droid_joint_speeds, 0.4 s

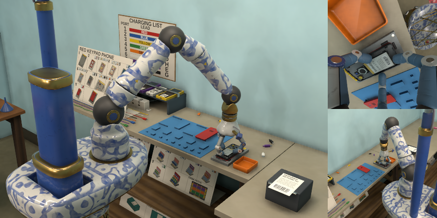R joints 24 40 -11 101 11 40 -160, 469 -248 26, -1 1 -100, -50 87 1, 47, tips 0 -32 133, 27 16 132, -27 16 132. Torso joints 511. Base. Camera -786 -1014 838, 69 61 -39, 66 -75 0

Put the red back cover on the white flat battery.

[-0.01, -0.04, -0.01, 0.00, -0.01, 0.04, 0.01, 0.64, 0.000, -0.005, 0.008, 0.007, 0.004, 0.010, -0.007, 0.005, 0.010, 0.000, 0.000, 0.000, 0.000]
